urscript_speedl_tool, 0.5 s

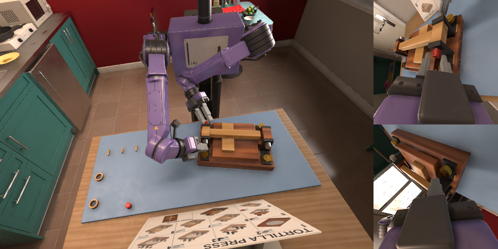R 14 601 394, 68 63 39, -70 71 8, 0. L 35 604 534, 40 50 -77, -70 70 9, 27. Base. Camera 709, -7 76 65, 100 9 0

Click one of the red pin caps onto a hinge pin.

speedl(in_tool([0.000, 0.000, 0.000, 0.00, 0.00, 0.00]), a=5) # right
rq_move(255) # right
speedl(in_tool([-0.013, 0.000, -0.010, 0.00, 0.00, 0.00]), a=5) # left
rq_move(255) # left
set_base([0.000, 0.000, 0.000])
